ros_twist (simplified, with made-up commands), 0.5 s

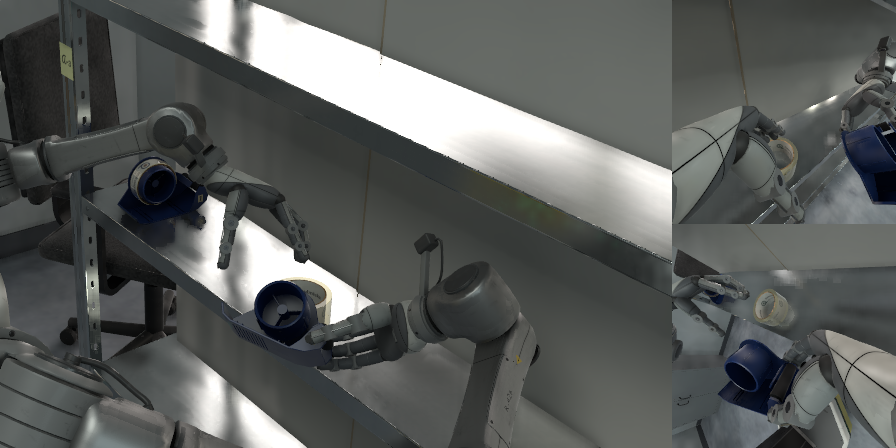R 545 -99 107, -78 57 -26, 56 44 -70, 63, tips 12 11 134, 25 91 135, 7 89 135, -11 87 131. L 610 102 119, -24 -55 -80, -93 37 3, 104, tips 9 10 133, 25 -110 136, 7 -112 136, -11 -113 131. Camera -201 -892 849, 61 64 -46, 74 -66 7

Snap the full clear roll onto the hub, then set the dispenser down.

right_twist: {linear: {x: 0.060, y: -0.094, z: -0.007}, angular: {x: -0.34, y: 0.04, z: -0.19}}
right_gripper: {position: 0.048}
right_thumb: {thumb_x: 0.000, thumb_y: 0.000, thumb_z: 0.000}
right_index: {index_x: 0.000, index_y: 0.000, index_z: 0.000}
right_middle: {middle_x: 0.000, middle_y: 0.000, middle_z: 0.000}
right_ring: {ring_x: 0.000, ring_y: 0.000, ring_z: 0.000}
left_twist: {linear: {x: 0.102, y: -0.003, z: -0.053}, angular: {x: 0.22, y: -0.33, z: 0.23}}
left_gripper: {position: 0.104}
left_thumb: {thumb_x: 0.000, thumb_y: 0.000, thumb_z: 0.000}
left_index: {index_x: 0.000, index_y: 0.000, index_z: 0.000}
left_middle: {middle_x: 0.000, middle_y: 0.000, middle_z: 0.000}
left_ring: {ring_x: 0.000, ring_y: 0.000, ring_z: 0.000}
